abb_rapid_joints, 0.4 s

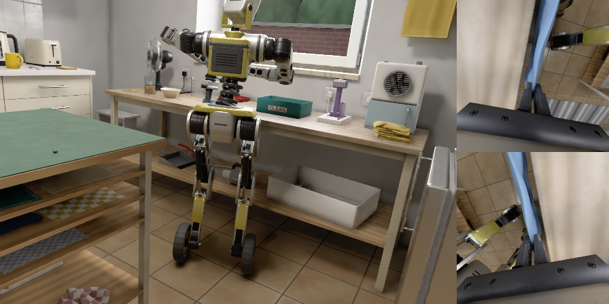R joints 64 10 -87 105 70 -92 26, 299 43 834, -10 4 -99, 92 -38 -10, 7. L joints 101 41 -126 116 -90 64 138, 355 183 833, -9 4 -99, -92 38 10, 6. Torso joints 398. Base. Camera -1634 -275 1121, 95 15 -28, 18 -98 8
T_ROB_R: MoveAbsJ [64.2,9.9,-86.7,105.2,70.4,-92.5,26.1], vmax, fine, tool0;
T_ROB_R: g_MoveTo 6.7;
T_ROB_L: MoveAbsJ [100.8,41.3,-126.1,115.6,-90.4,64.4,138.5], vmax, fine, tool0;
T_ROB_L: g_MoveTo 6.5;
Set_torso [398.4];
Set_base [0.0,0.0,0.0];

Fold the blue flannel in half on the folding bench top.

T_ROB_R: MoveAbsJ [64.1,10.6,-86.4,104.6,70.8,-92.0,24.8], vmax, fine, tool0;
T_ROB_R: g_MoveTo 7.4;
T_ROB_L: MoveAbsJ [100.3,40.8,-125.7,113.9,-89.0,64.6,137.0], vmax, fine, tool0;
T_ROB_L: g_MoveTo 7.1;
Set_base [-0.2,0.0,0.0];
